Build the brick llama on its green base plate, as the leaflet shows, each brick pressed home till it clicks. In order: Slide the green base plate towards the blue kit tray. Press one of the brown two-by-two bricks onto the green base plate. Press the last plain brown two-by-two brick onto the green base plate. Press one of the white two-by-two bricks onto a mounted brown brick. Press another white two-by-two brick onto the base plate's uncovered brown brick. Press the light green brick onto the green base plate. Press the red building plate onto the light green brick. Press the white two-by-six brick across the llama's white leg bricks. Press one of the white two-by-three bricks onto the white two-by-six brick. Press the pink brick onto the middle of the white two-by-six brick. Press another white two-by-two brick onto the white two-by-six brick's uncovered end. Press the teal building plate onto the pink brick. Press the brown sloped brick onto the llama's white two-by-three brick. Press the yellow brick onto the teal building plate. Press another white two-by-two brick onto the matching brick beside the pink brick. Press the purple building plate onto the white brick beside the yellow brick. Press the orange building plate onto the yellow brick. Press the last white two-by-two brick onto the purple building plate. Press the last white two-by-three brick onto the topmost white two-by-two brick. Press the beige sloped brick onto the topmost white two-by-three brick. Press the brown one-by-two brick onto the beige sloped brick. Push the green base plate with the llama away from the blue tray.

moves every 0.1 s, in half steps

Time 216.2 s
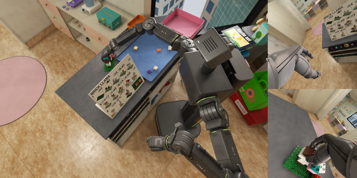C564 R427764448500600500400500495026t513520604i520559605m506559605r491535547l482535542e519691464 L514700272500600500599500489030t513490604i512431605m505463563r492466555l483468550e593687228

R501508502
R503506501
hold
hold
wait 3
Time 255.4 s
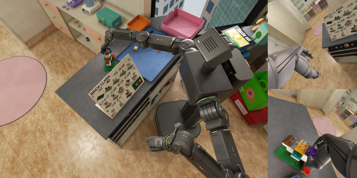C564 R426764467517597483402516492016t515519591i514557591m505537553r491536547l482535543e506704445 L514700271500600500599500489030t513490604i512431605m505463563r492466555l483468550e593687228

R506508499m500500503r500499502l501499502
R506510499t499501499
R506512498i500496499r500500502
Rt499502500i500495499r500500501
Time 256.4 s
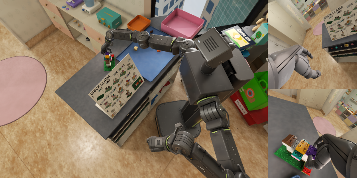C564 R427765467517597483402516492016t514519590i514558591m505538554r492536548l482535544e507705446 L514700271500600500599500489030t513490604i512431605m505463563r492466555l483468550e593687228

hold
hold
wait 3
R504500500t500502499i500497500e512500517
R504494500501500502500t500500499i500499500e522494541
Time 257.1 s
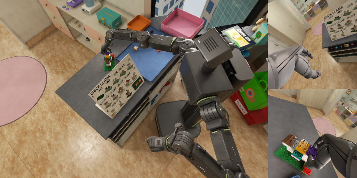C564 R427765467517597483402516492016t514519591i514558591m505538553r492536547l482535543e507705446 L514700271500600500599500489030t513490604i512431605m505463563r492466555l483468550e593687228

R504492500507500506500t500499500i500501500e546488572
R504488500513498514500t500498500i500502500
R510482502524498527500t500497500i500503500
R512476502530496535500i500503500
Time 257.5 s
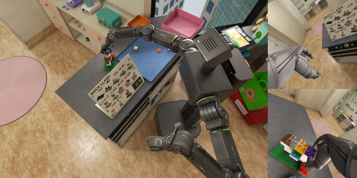C564 R426763468508599493401507493020t514516591i514560591m505538553r492536547l482535543e516702459 L514700272500600500599500489030t513490604i512431605m505463563r492466555l483468550e593687228

R512478497523496529500t499496500i499505500m500499503r500500501l500499502
Rm500500505r500497503
R503496497503498507500m500500505r500498505l501498505
Rm500500505r500499503l500500503
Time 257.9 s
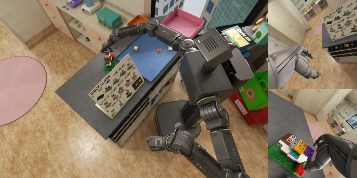C564 R427761468497600501400498491025t513513591i513565591m505537558r492534551l482533547e523699467 L514700272500600500599500489030t513490604i512431605m505463563r492466555l483468550e593687228

Rm500500504r500500502l500500503
Rr500500502l500500501
Rt501506500i501495501m500500502r500500504l501499503
Rt501511500i501489501r500500503l501499502
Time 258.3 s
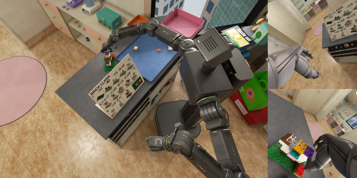C564 R427761468497600501400497491022t514515591i514563592m505537562r492534554l482533549e523699467 L514700272500600500599500489030t513490604i512431605m505463563r492466555l483468550e593687228

Rt501511500i501489500
R502498499t501508500i501495500
Rt500501500i500499499
Rt500496499i501497498m500500499r500500499l500500499
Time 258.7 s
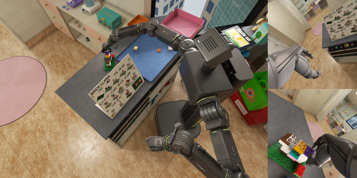C564 R427761468497600501400497491009t514524591i515555591m505537562r492534555l482533550e523699467 L514700272500600500599500489030t513490604i512431605m505463563r492466555l483468550e593687228

Rt499495500i500498500m500500501r500500501l500501500
Rt500502500l500501500
Rm500500501r500500501l500500501
hold
